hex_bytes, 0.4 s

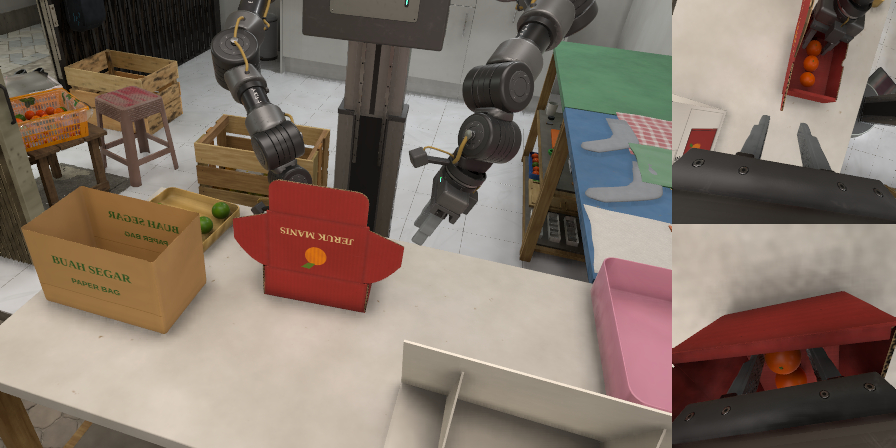R -39 737 880, 11 98 -16, 20 14 97, 57. L 185 534 762, -36 93 9, 21 -2 98, 40. Base. Camera 1533, 3 57 82, 100 -6 0

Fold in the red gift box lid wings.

8058055228008008007B0800800800800800800A39800800800
